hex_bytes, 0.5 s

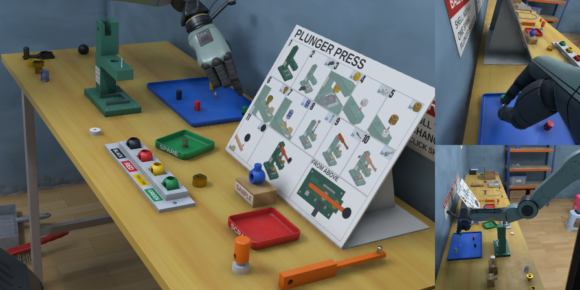R 78 561 1617, 48 88 3, 7 0 -100, 0, tips 19 44 148, 22 69 150, 8 53 82, -14 50 72. Camera 623, 2 40 91, 100 -6 0

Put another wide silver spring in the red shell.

88E9BE4217E19E8831FF081982C7F980D7D47F78018027C980080E7DF
